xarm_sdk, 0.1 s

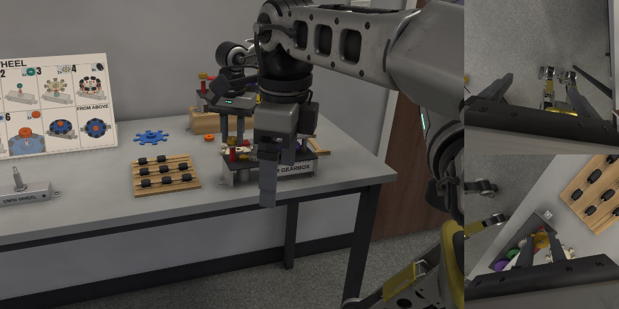R 521 -114 125, 0 0 -100, 100 0 0, 29. L 317 251 257, 0 0 -100, 0 -100 0, 110. Base. Camera 214 725 542, 31 -83 -46, -94 -34 0
right.set_servo_cartesian([521.5, -114.1, 124.7, -179.7, -0.1, 89.9])
right.set_gripper_position(222)
left.set_servo_cartesian([317.0, 250.6, 257.1, -180.0, 0.0, 0.1])
left.set_gripper_position(850)
base.move(0.0, 0.0, 0.0)

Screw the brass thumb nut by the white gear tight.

right.set_servo_cartesian([522.1, -113.6, 124.7, -180.1, -0.4, 89.4])
right.set_gripper_position(308)
left.set_servo_cartesian([317.2, 250.7, 257.0, -180.0, 0.0, 0.1])
base.move(0.1, 0.0, 0.0)
